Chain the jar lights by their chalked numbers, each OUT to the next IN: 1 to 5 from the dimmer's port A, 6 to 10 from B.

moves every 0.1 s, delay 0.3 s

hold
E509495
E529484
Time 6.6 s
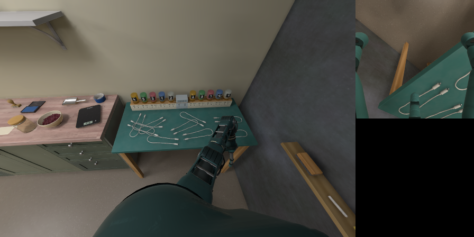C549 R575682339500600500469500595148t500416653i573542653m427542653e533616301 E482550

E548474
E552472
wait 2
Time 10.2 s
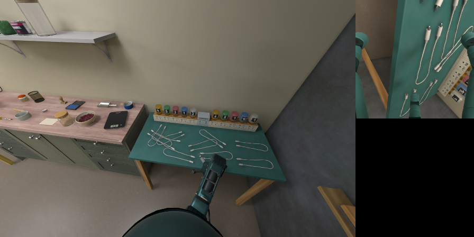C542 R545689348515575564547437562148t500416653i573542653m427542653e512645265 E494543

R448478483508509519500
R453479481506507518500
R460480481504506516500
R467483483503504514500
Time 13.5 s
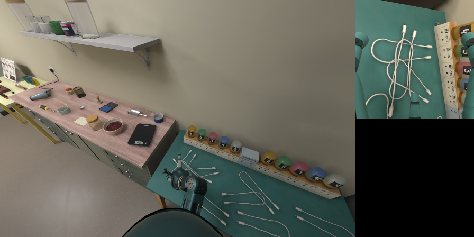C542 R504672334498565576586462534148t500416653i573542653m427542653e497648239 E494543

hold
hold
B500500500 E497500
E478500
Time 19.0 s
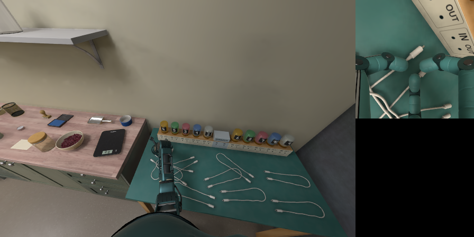C542 R480688380523581554595470504020t500480636i515509635m485509635e492638285 E477543

R500509502
R500509500
R500508499
R500505499
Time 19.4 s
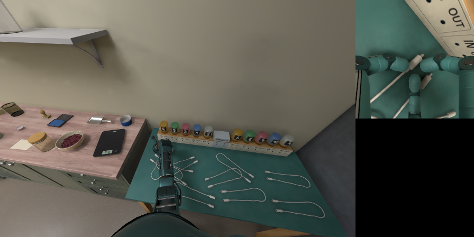C542 R481693383524581553596470501021t500481636i516509636m484509636e491636287 E477543

hold
Rm499501501
hold
Rt500504500i497498500m502499501
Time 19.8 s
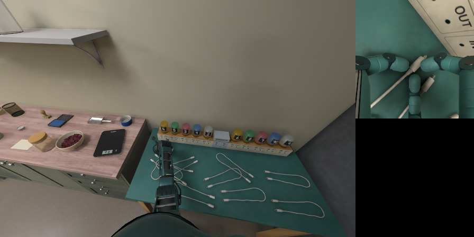C542 R481695384524581554596470501021t500481636i516509636m484509636e491636288 E477543

Rt500505500m503498501
Ri496498500
Rt500504500i496498500m504498500
Rt500504500i496498500m504498500
Rt500504500i496498500m504498500
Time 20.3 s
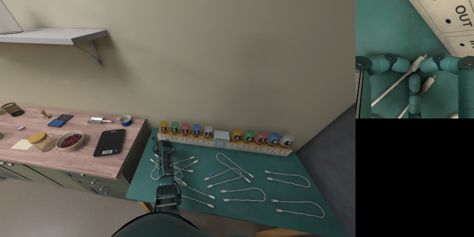C542 R481695384524581553595470502014t500486636i513508636m486508636e491636289 E477543

Rt500504500i496498500
Rt500501499i499499499m501500499
Rt500509493i489494491m512493491
Rt500516486i480489481m521488480
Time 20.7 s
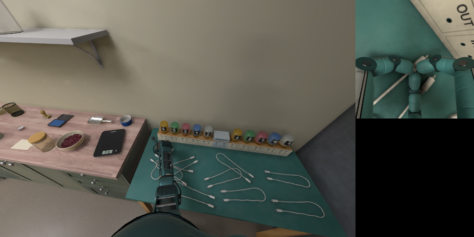C542 R481695384525581553595470502007t500489637i510506636m489506636e491636288 E477543

R499502499t500520481i478488478m525485473
R499497497t500520482i480488479m525486474
R499492494
R499486491t500519484i482490483m523487477
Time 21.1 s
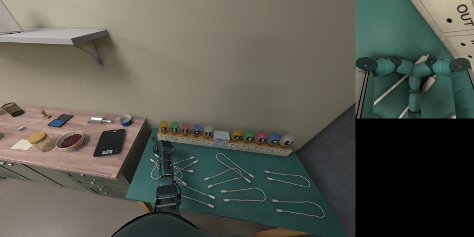C542 R481695384525581553595470502001t500490636i505503632m490506635e491636288 E477543

R498481489t500516487i485491487m520489481
R499478491m519489482
R499478496
R500487500
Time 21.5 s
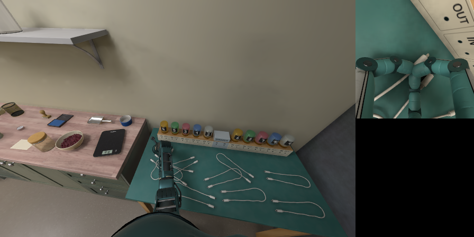C542 R480690380524581553596470502001t500490637i504502633m491505636e491639284 E477543

Rm520489481
R500500500
hold
hold
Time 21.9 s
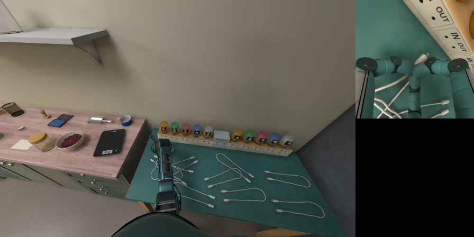C542 R480684379524581554596471502001t500490637i504502633m491505637e491639283 E477543

hold
hold
hold
Rt500517487
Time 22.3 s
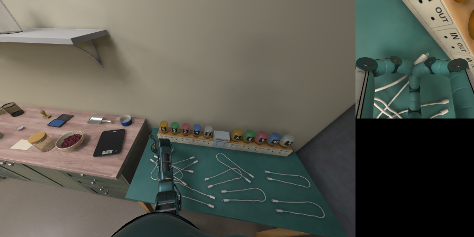C542 R480684379524581554596470501000t500490637i504502633m491505637e491639283 E477543

hold
hold
hold
hold
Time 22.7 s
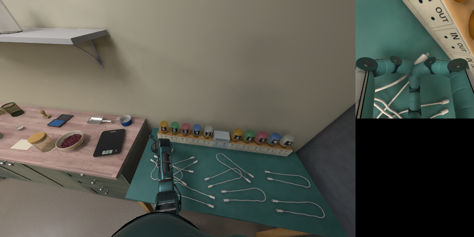C542 R480684379524581554596470501000t500490637i504502633m491505637e491639283 E477543

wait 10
R499496504501497500500
R498493508501494500500
R497493513501491500500
R496497516502488500500
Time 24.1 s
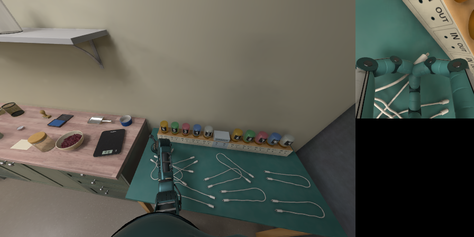C542 R480684379524581554595470503000t500490637i504502633m491505637e491639284 E477543

R496504517502487500500
R497510515502488500500
R499512511501491499500
R500510507501494499500
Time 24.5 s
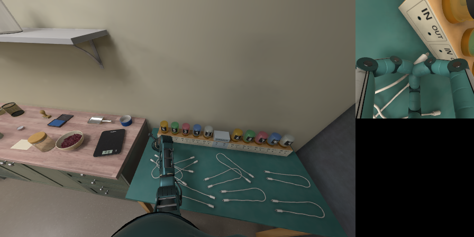C542 R478683386515579559594470517000t500490637i504502633m491505637e492636289 E477543

R500505504501497500500
hold
hold
hold
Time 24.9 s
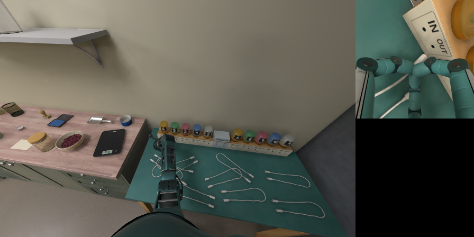C542 R478687389510578562592469525000t500490637i504502633m491505637e493634292 E477543

hold
hold
hold
hold
hold
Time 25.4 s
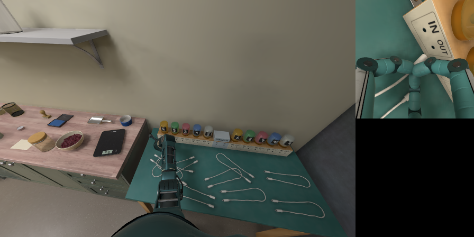C542 R478687389509578562592469525000t500490637i504502633m491505637e493634292 E477543

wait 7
R500500505
R499499509
R500499510500501499500
R500500508
R501500507500500500500
R501499507
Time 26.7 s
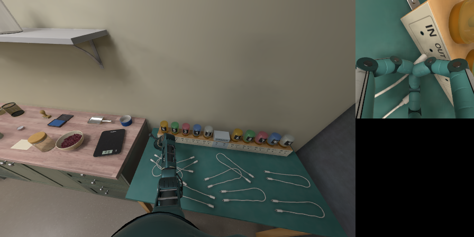C542 R478686392511578561592468524000t500490637i504502633m491505637e493631295 E477543

R502498509
R502499512t500519484i482490482m522487477
R502498514t500521482i480489479m524486474
R503498514t500522481i479488477m526485471
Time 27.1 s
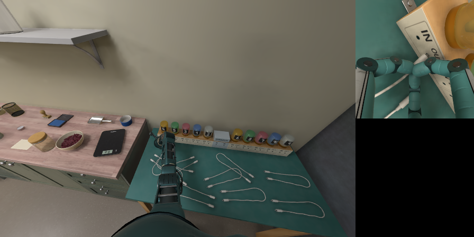C542 R478687395510579561592469525000t500490637i504502633m491505637e493629299 E477543

Rt500522480
R502498511
R501498507
R501498503
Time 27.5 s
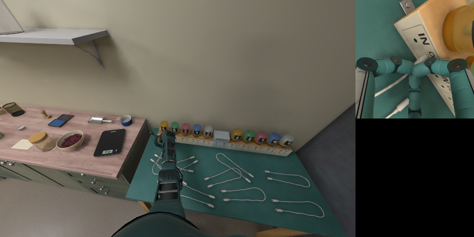C542 R478687397510579560592469525000t500490637i504502633m491505637e493627302 E477543

R500499502
hold
hold
R500499501
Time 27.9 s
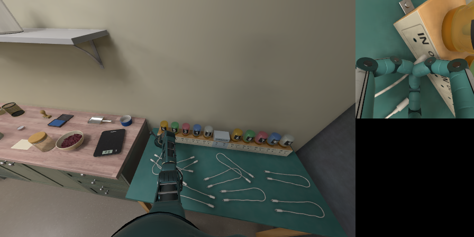C542 R478687395510579561592469525000t500490637i504502633m491505637e493629299 E477543

R500499500t500515486i486492485m520489480
R500499499t500502495i500500497m505497493
R500499497t500492500i511506503m494503499
R499498495t500490501i512507504m492505500
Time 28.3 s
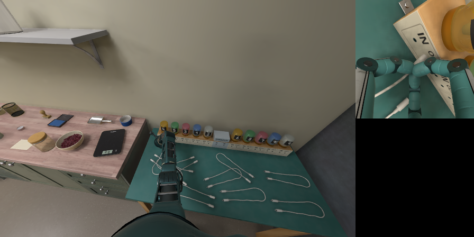C542 R478686395510578561592469525000t500490637i504502633m491505637e493629299 E477543

R499497494t500491501m491505501
R499493493t500496500i505503501m496503501
R498489491
R497485487t500501500
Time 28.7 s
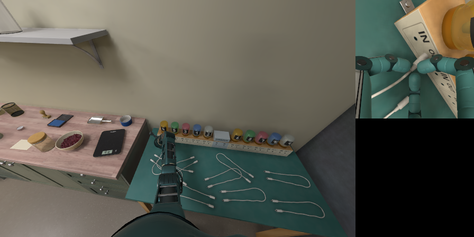C542 R478686394510578562592469525020t500481637i515508636m484509636e493630297 E477543

R498484483
R503491481499503500500
R509500480499506500500
R516508476498509500500
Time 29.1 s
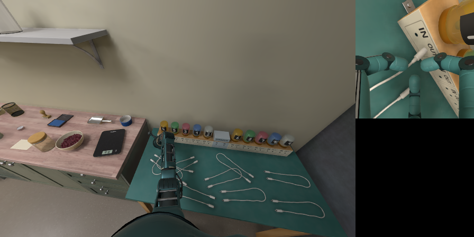C542 R477680388510578562592469525022t500481636i516509636m483510636e493634292 E477543

R521511473498510501500
R520511475498509501500
R517509479498507500500
R511507486499506500500
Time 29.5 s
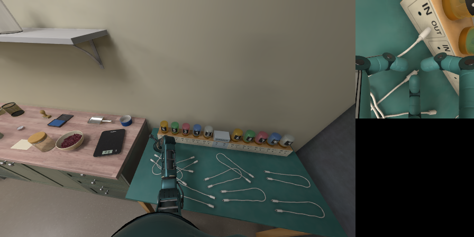C542 R483682379516580558594470515022t500481636i516510636m483510636e494639282 E477543

R506506492499505500500
R503503497
hold
hold
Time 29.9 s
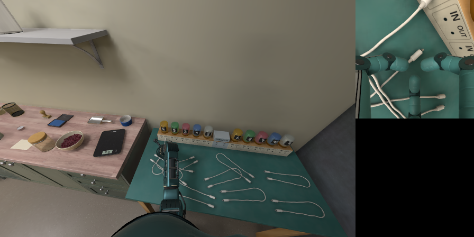C542 R488685372521581555595471507022t500481636i516510636m483510636e495642276 E477543

hold
R503506506
R506512513
R507515514
R506514511
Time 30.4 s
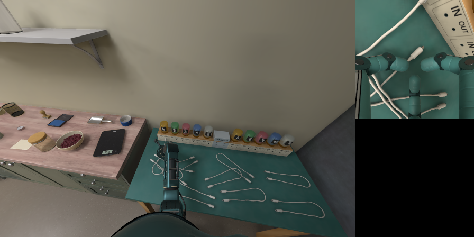C542 R488685372521581555595471507022t500481636i516510636m483510636e496642277 E477543

R503513506
R501510503
R500509500
R500509500
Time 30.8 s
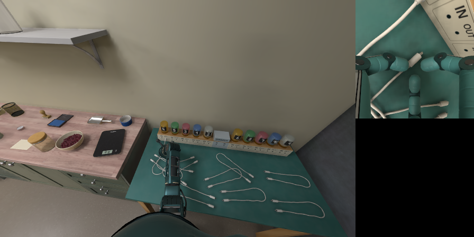C542 R491692377521581555595470507022t500481636i516510636m483510636e496640280 E477543

hold
Rt500503500i498499500m502499500
R500505500t500505500i496498500m504498500
hold
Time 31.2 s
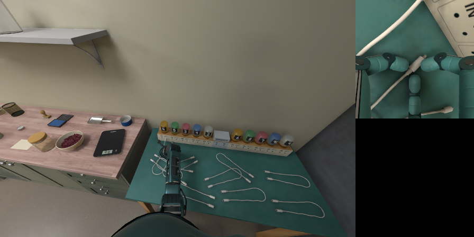C542 R491695378521581555595470506022t500481636i516510636m483510636e496640282 E477543

Rt500504500i496498500m503498501
Rt500504500i496498500m503498501
Rt500504500i496498500m503498501
Rt500504500i496498500m504498500
